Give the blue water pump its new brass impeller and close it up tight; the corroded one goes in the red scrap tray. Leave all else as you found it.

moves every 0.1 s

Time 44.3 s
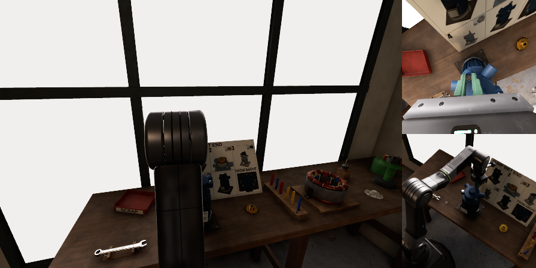C518 R494593411500600500599500484012e490522319

R500499500500444500500
R500499500500444500500
R500499500500444500500
R500499500500444500500
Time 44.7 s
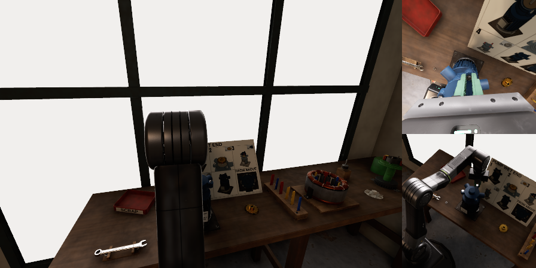C518 R494593411500600500571500571012e490522319

R500499500500444500500
R500499500501444500500
R500499499501444500500
R500499499500444500500
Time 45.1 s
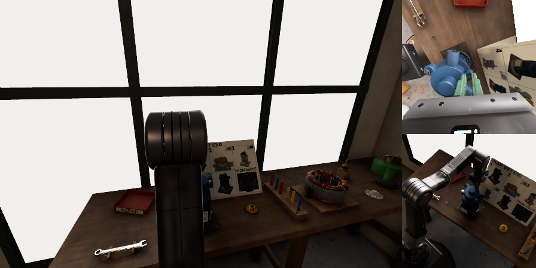C518 R494593411500600500495500600012e490522319

R500499499500444500500
R500499499500444500500
R500499499500444500500
R500499499500448500510
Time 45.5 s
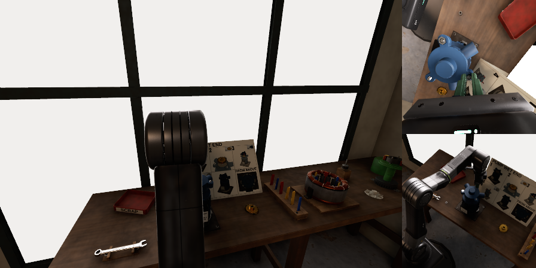C518 R494593411500600500422500563012e490522319

R500499499500467500509
hold
hold
R500499499500504500500
